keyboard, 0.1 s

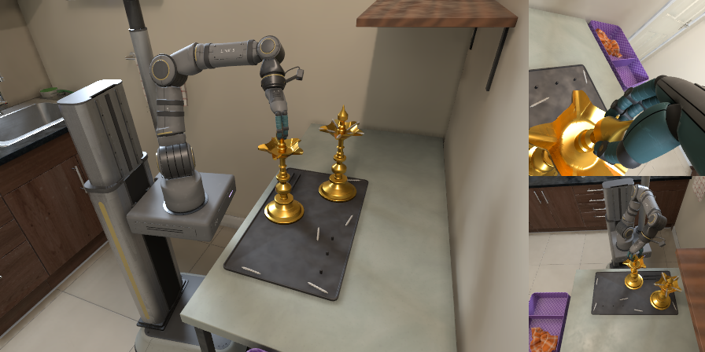R 23 385 811, 0 100 0, 3 0 -100, 23, tips 12 22 104, 20 57 105, 5 57 105. Base. Camera 660, -3 54 84, 100 6 0

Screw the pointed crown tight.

> r1 e10 x15
